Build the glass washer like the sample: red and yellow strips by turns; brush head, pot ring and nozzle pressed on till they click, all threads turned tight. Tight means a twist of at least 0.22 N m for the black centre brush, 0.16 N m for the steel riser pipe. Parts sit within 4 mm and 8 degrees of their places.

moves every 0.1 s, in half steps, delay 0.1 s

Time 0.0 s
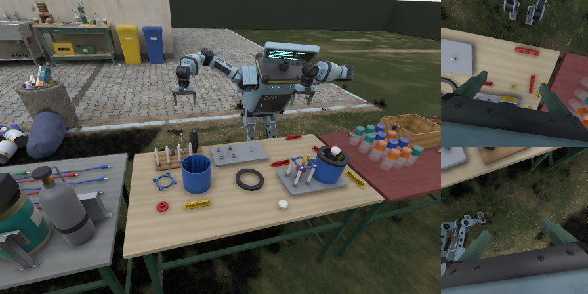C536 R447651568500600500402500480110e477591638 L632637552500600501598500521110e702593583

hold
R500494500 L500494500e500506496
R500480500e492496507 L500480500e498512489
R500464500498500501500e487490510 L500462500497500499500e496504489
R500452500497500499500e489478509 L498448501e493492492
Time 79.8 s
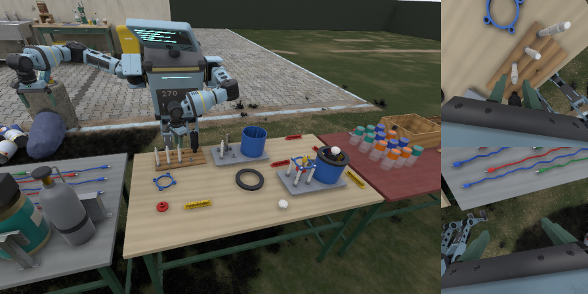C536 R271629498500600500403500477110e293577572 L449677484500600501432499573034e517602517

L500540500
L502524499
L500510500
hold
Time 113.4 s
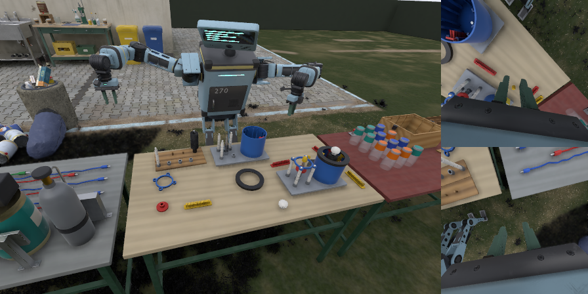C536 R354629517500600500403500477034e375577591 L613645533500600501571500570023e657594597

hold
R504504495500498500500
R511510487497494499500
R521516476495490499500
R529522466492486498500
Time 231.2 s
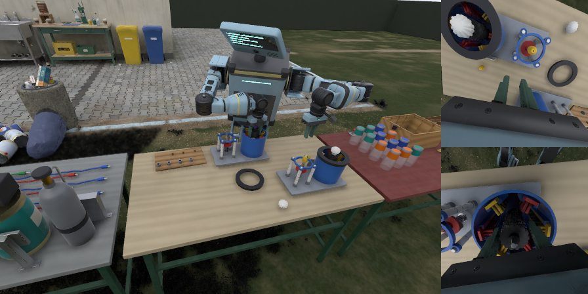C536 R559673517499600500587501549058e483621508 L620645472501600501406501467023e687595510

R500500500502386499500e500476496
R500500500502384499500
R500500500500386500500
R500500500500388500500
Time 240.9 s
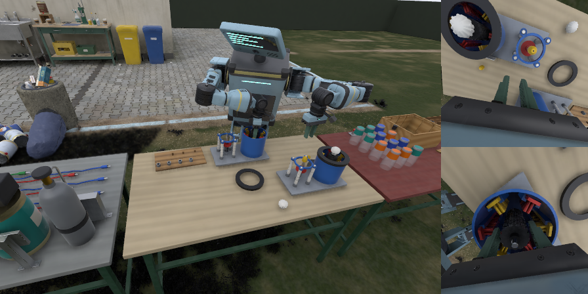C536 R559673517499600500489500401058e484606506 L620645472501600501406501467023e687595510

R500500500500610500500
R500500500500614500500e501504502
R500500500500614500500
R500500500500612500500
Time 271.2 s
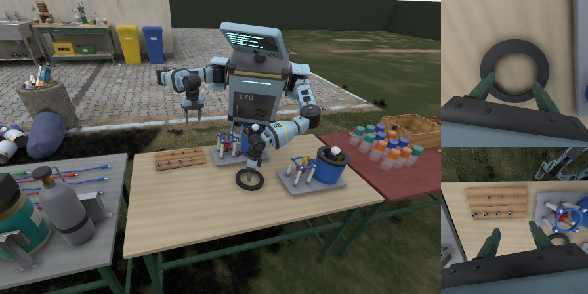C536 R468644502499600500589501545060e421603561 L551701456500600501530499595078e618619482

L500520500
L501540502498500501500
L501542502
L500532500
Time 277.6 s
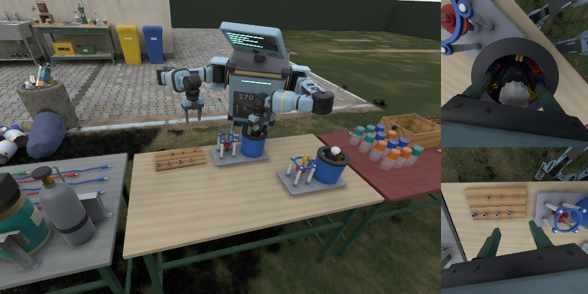C536 R468644502499600500589501545060e421603561 L560671517499600499573501568092e627599480

L502512499
L502500499
L502496499
hold
hold
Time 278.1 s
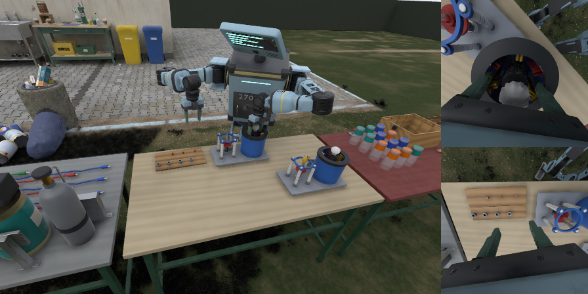C536 R468644502499600500589500545060e421604560 L560671517499600499573501568093e627600480

hold
hold
L502496499503500498490
hold
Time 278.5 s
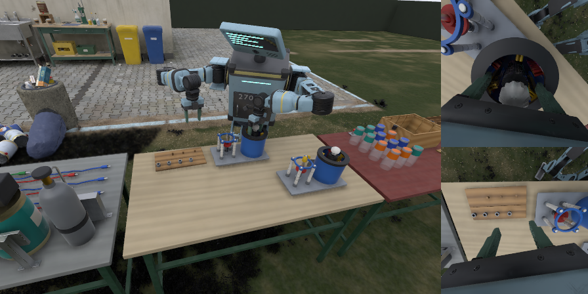C536 R468644502499600500589501545060e421603561 L560671517499600499573501568092e627600480

hold
hold
L500484500
L500454500e507464503
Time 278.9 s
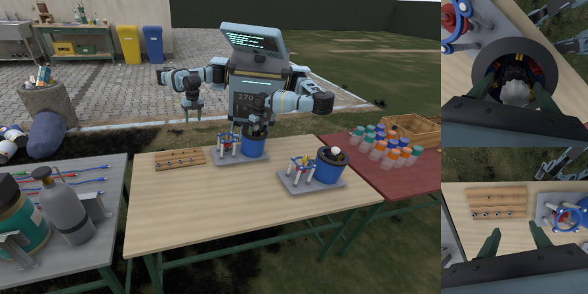C536 R468644502499600500589501545060e421603561 L560670516500600501573499568083e627599480

L493422497
L484398489
L468406477
L449434463
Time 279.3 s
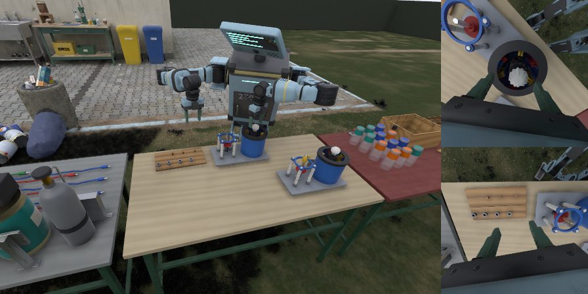C536 R468644502499600500589501545060e421603561 L557651514500600501573500568083e628589482

L444466457
L452490463
L470502478
L489504490
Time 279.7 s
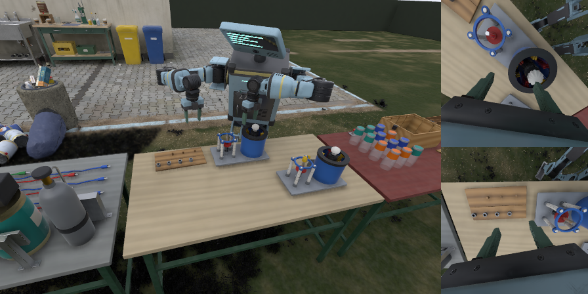C536 R468644502499600500589501545060e421603561 L546645506500600501573499568083e621585482

hold
hold
hold
B496498500
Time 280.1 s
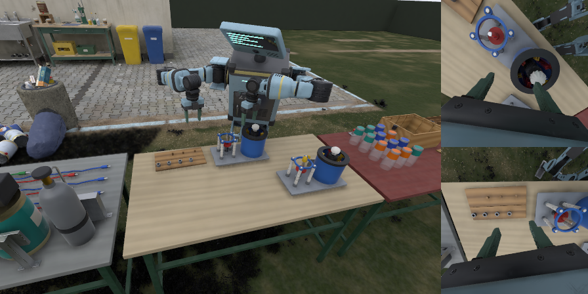C536 R468644502499600500589501545060e421603561 L546645506500600501573499568083e620586482

B486492500
B476487500
B474485500
B482490500
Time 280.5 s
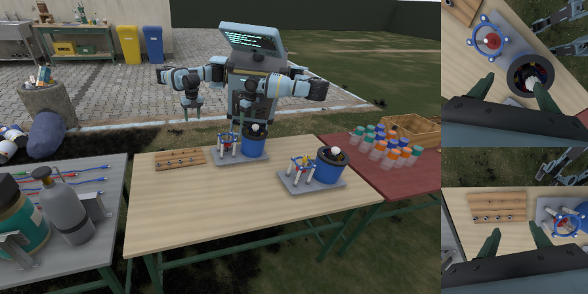C536 R465644509499600500589500545060e419603566 L544645513500600501573499568083e618586488

hold
hold
hold
hold
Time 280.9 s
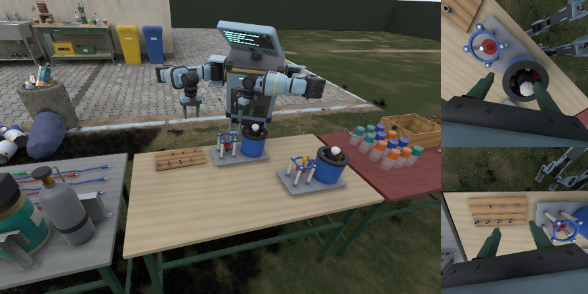C536 R465644512499600500589501545060e417603572 L543645516500600501573499568083e616586493

hold
hold
hold
hold
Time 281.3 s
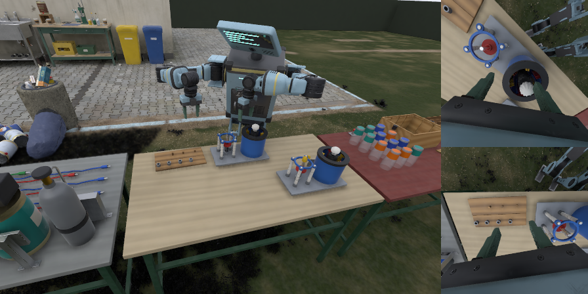C536 R464644513499600500589501545060e418603571 L542645517500600501573499568083e616586493

hold
hold
L531508500500504500500
L566516497498506501500
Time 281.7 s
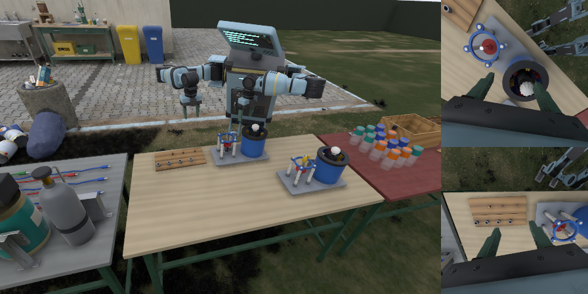C536 R464644513499600500589501545060e418603571 L543645517500600501574499568083e616586493

L594524493498510501500
L610530492500516500500
L614532492500516500500e621522523
L614532492500516500500e624520535
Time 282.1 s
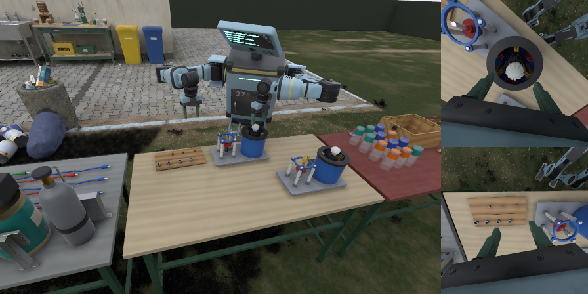C536 R464644513499600500589500545060e418603571 L564651515499600500580500561083e636590494

L615530494501518497500e626524546
L617532493501516497500e621526560
L616532491500516500500
L614532492500516500500
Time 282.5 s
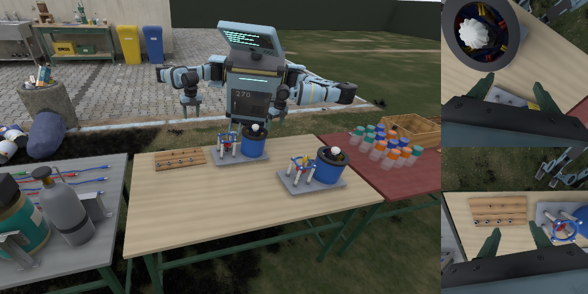C536 R464644513499600500589501545060e418603571 L590658513499600501587500550083e664595504

L614532492499516498500
L614530492499516498500
L614530492501516497500
L616532491501516497500
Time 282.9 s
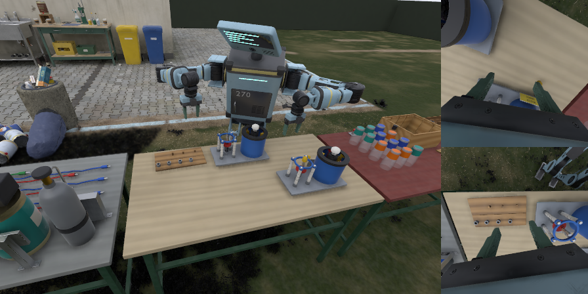C536 R464644513499600500589500545060e418603571 L615665511499600501592500539083e688602526

L613540490499516498500
L607550492500516500500
L595568492500514500500
L579580492499512498500
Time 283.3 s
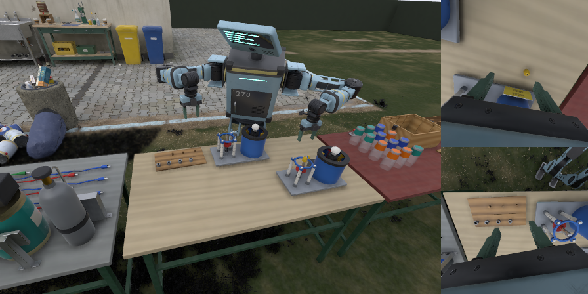C536 R464644513499600500589501545060e418603571 L640675509499600501596500528083e700605551

L555586495499510498500
L530580496
L514566496500502500500
L503544498
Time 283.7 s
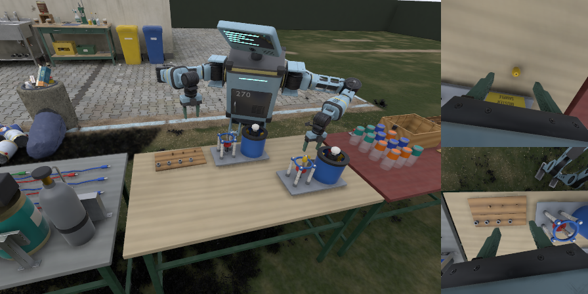C536 R464644513499600500589501545060e418603571 L650693508500600501598500522083e702606557

L500524500
hold
hold
hold
hold
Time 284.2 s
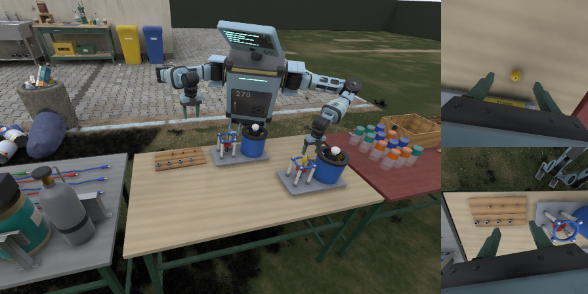C536 R464644513499600500589501545060e418603571 L651698508500600501598500522083e701607554

hold
L504526500500500500460
L506550499
L503552498
L499542498
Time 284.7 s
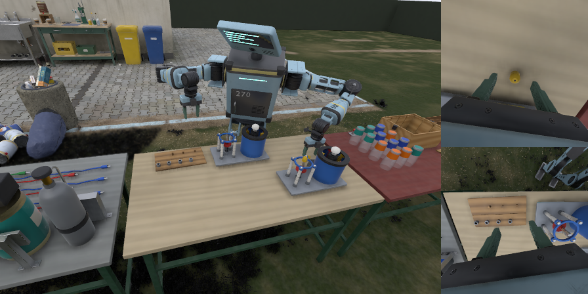C536 R464644513499600500589501545060e418603571 L652703508500600501598500522064e701608552

L498522501
L501506502
hold
hold
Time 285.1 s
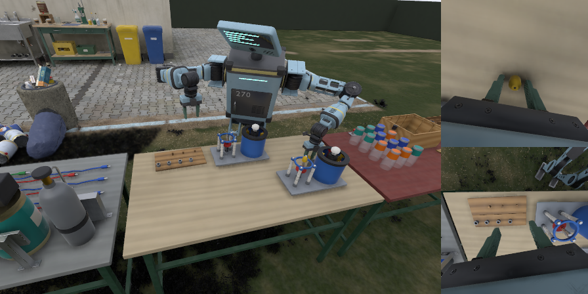C536 R464644513499600500589501545060e418603571 L651709508500600501598500522043e700610549

L500500500500500500460
L500500500500500500460
L500500500500500500463
hold
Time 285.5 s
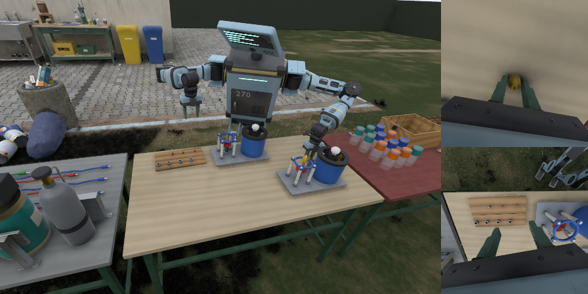C536 R464644513499600500589501545060e418603571 L652709508500600501598500522024e700610549

hold
hold
L500472500
L500438500
L498410501
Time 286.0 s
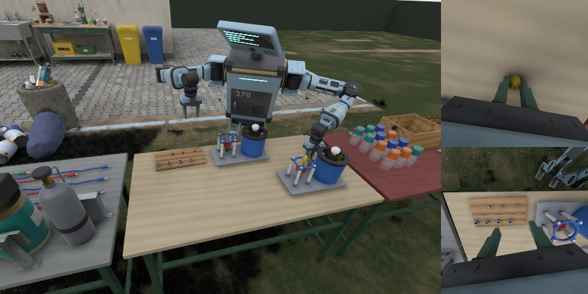C536 R464644513499600500589501545060e418603571 L652707508500600501598500522023e700609550

L492394502500502500500
L475390501500506500500
L456396501502510499500
L432410499502516499500
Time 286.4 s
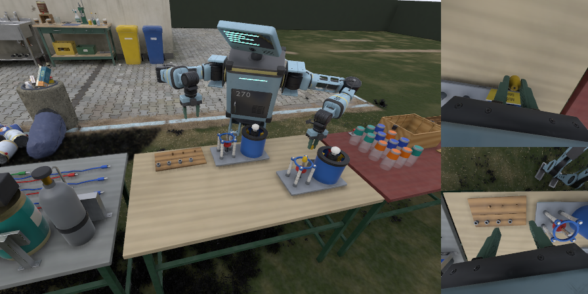C536 R464644513499600500589501545060e418603571 L649685508500600500598500520023e702605558

L410428498502520499500
L396446497500524500500
L390462496500526500500e454494385
L384468498501526502500e441490379
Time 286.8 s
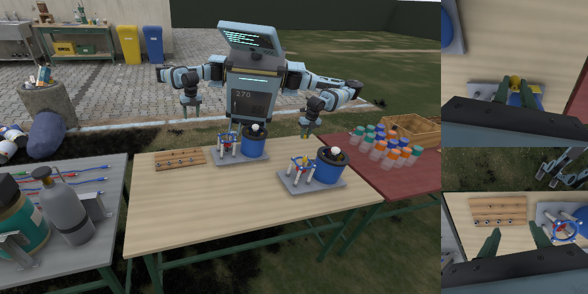C536 R464644513499600500589501545060e418603571 L631668508500600501600500506023e698606544

L384470498500526500500e424490378
L385474499501526502500e410490386
L384474498501526502500
L386472496500526500500
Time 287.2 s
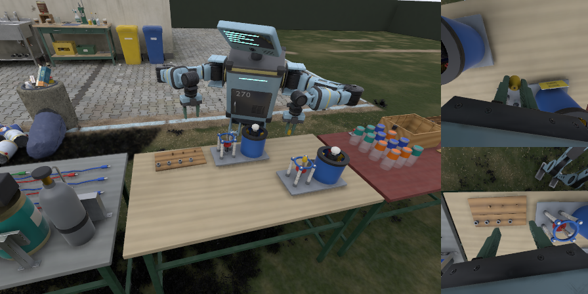C536 R464644513499600500589501545060e418603571 L605661507501600501599500486023e682603518

L384472498500526500500
L384472498499526503500e384480432
L384472498499526503500e383480445
L386472496500526500500e384482455
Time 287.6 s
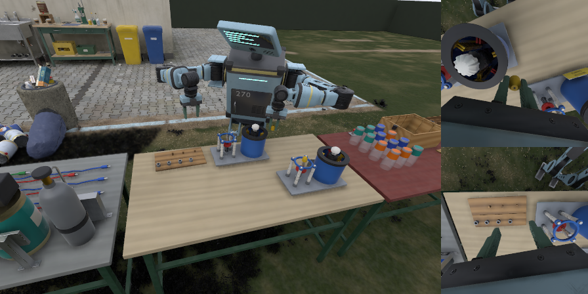C536 R464644513499600500589501545060e418603571 L580655507500600501594500466023e656600499

L384474498500526500500e382482466
L384474498501526502500e386484478
L384472498499526503500e385484488
L384476498498526501500e386486496
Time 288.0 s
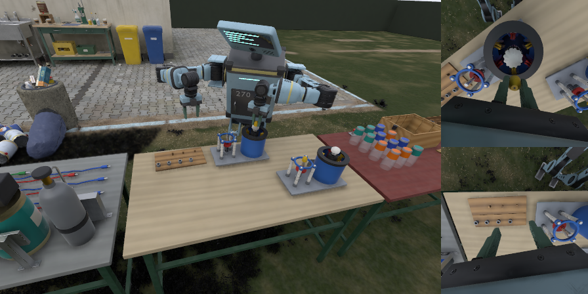C536 R464644513499600500589501545060e418603571 L554649507501600502586500448023e630596492

L384486498498526501500
L389508497499526503500
L400536497501522502500
L428560497500516500500
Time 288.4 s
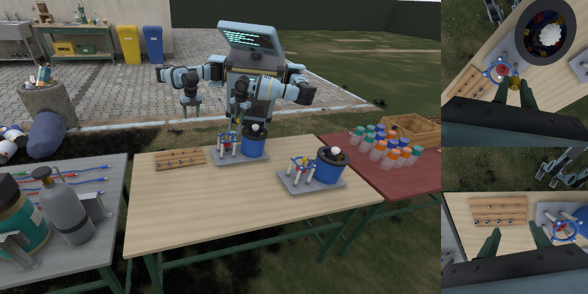C536 R464644513499600500589501545060e418603571 L529647507500600501574501432023e605595493

L460572496498510501500
L484564496
L496546498
L499524498
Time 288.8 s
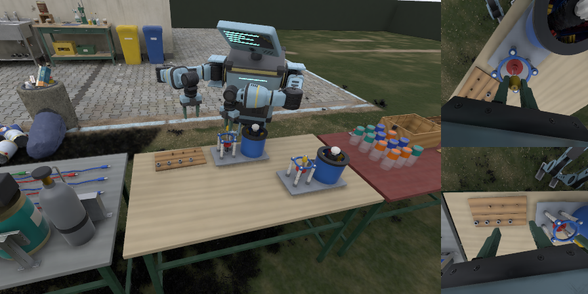C536 R464644513499600500589501545060e418603571 L518660506500600501568501426023e594602495

hold
hold
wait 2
L500502500
L499504498
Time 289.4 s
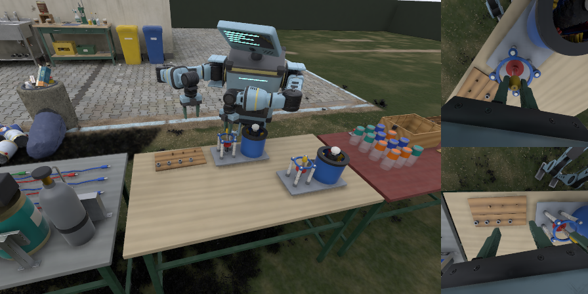C536 R464644513499600500589501545060e418603571 L518663506500600501568501427023e594604495

L498506497
L496508498
L497508499499500498500
L499508498
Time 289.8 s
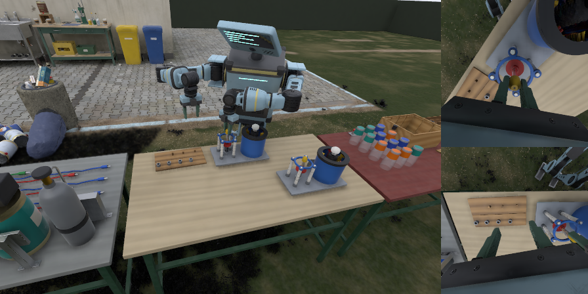C536 R464644513499600500589501545060e418603571 L517665506500600501568501427023e594605495

L500508500
L500510500
L500510500
L500514500
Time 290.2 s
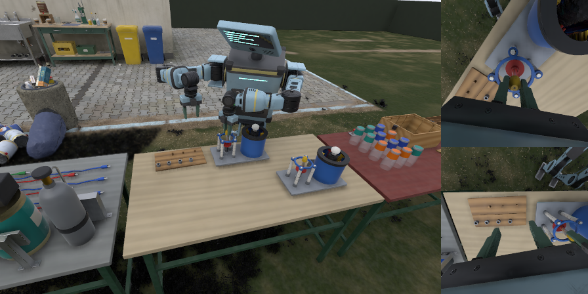C536 R464644513499600500589501545060e418603571 L517666506501600500568500427023e593605496

hold
L500508500
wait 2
L500514500
L500518500
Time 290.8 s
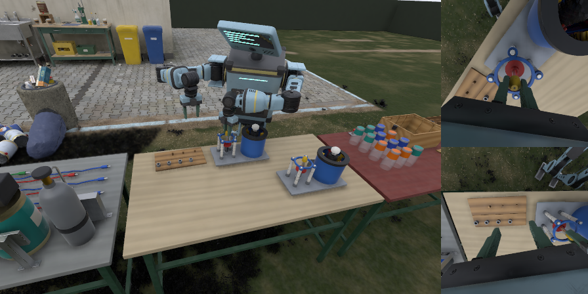C536 R464644513499600500589501545060e418603571 L517667506501600500568500426023e593606496

L500522500
L500526500
L500530500
L500534500
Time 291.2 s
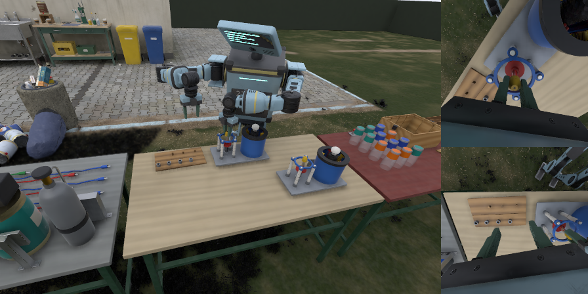C536 R464644513499600500589501545060e418603571 L517669506501600500568500427023e593607496

L500528500
hold
hold
L500514500
L500502500
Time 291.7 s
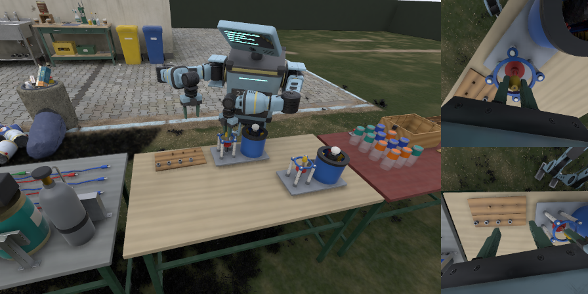C536 R464644513499600500589501545060e418603571 L517670506501600500568500427023e593607496

L500500500
hold
hold
L500498500
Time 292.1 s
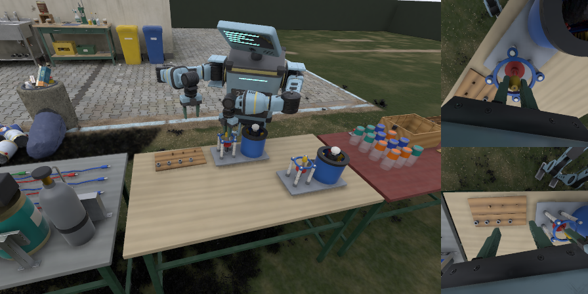C536 R464644513499600500589501545060e418603571 L517670506501600500568500426023e593607496

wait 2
L500498500500500500540
L500498500500500500540
L500500500500500500540
L500502500500500500536
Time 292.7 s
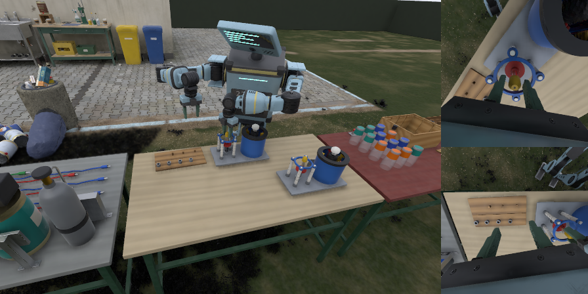C536 R464644513499600500589501545060e418603571 L517669506501600500568500426044e593607496

hold
hold
hold
hold
L504486500
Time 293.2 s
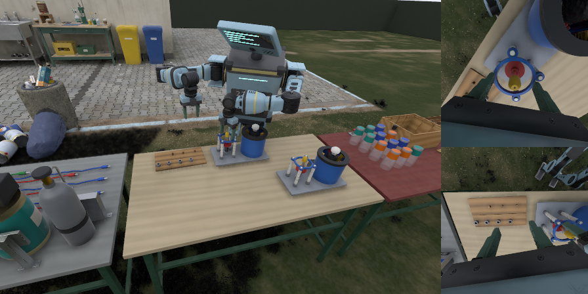C536 R464644513499600500589501545060e418603571 L517669506501600500568500426080e593607496

L509458499
L529436494
L560428487
L587436482
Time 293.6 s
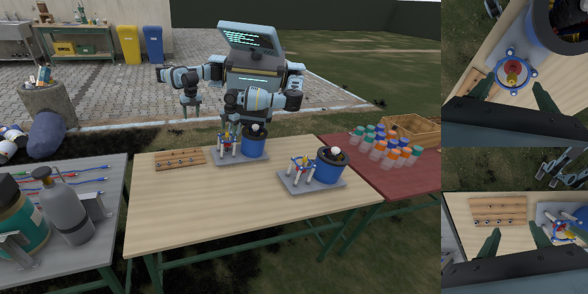C536 R464644513499600500589501545060e418603571 L520661505500600500568500426080e597603495

L604454479
L612474477e612482493
L616486475e619488500
L616492475
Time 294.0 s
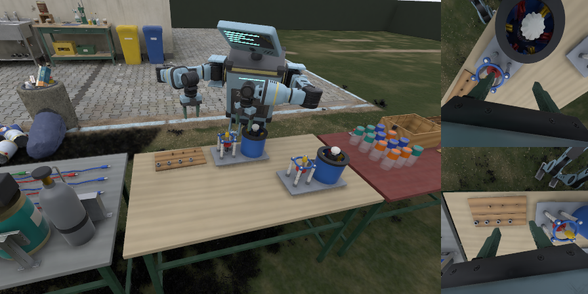C536 R464644513499600500589500545060e418603571 L542650500500600500568500427080e618597491

L617494476
L618492475
L617494476
L614494476e607498545
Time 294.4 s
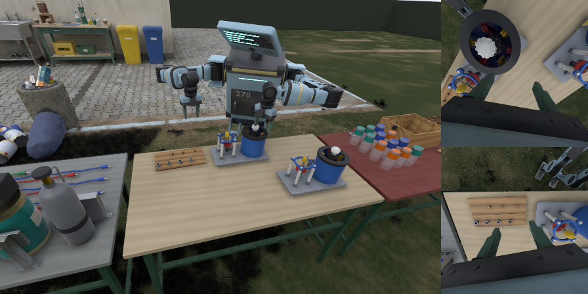C536 R464644513499600500589500545060e418603571 L567648494500600501568500426080e645597495

L616494475
L616492475499500498500
L616494475
L608492477
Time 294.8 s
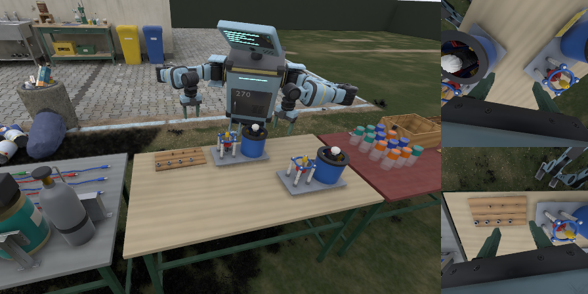C536 R464644513499600500589500545060e418603571 L593647489500600501568500426080e668598506

L595494480
L574494483
L554496489
L533498492
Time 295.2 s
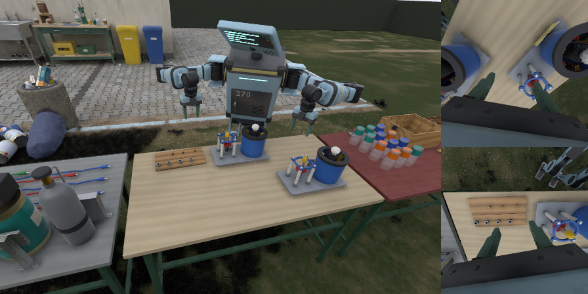C536 R464644513499600500589501545060e418603571 L614645484500600500568500426080e682599518

L514500496
hold
hold
hold
